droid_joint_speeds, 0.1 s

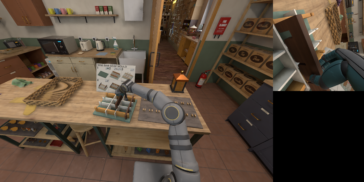R joints 2 55 62 66 -55 41 -33, 587 338 134, 46 -14 -88, 19 98 -5, 8, tips 14 30 103, 19 50 104, 4 51 102. Torso joints 522. Base. Head 5 39. Camera 26 166 646, 78 6 -63, 8 -100 0

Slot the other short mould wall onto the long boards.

[-0.01, 0.00, -0.01, -0.01, 0.00, 0.00, 0.00, 1.00, 0.000, 0.000, 0.000, 0.000, 0.000, 0.000, 0.000, 0.000, 0.000, 0.000, 0.000, 0.013, 0.00, 0.00, 0.00]
